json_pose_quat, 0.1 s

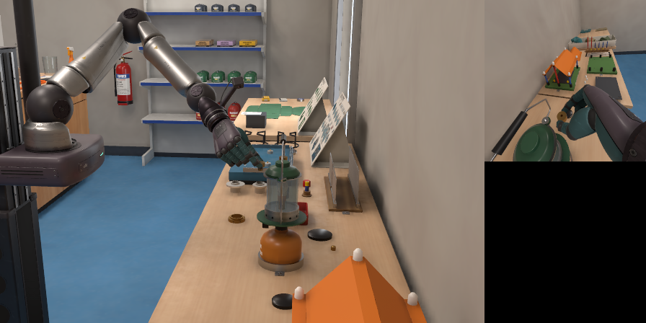R 604 -80 286, 71 -1 -71, -2 -100 0, 8, tips 15 31 124, 15 61 126, 7 45 62, -10 42 56, -22 42 51. Base. Camera 679 -1325 632, -9 96 -27, 100 9 0
{"arm": {"position": [0.604, -0.080, 0.286], "rotation": [0.003, 0.924, -0.011, 0.383], "gripper": 0.008, "thumb": [0.015, 0.031, 0.124], "index": [0.015, 0.061, 0.126], "middle": [0.007, 0.045, 0.062], "ring": [-0.010, 0.042, 0.056], "little": [-0.022, 0.042, 0.051]}, "base": [0.000, 0.000, 0.000]}

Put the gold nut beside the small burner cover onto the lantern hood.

{"arm": {"position": [0.639, -0.075, 0.285], "rotation": [0.003, 0.923, -0.012, 0.384], "gripper": 0.000, "thumb": [0.016, 0.041, 0.121], "index": [0.018, 0.050, 0.122], "little": [-0.021, 0.041, 0.051]}}
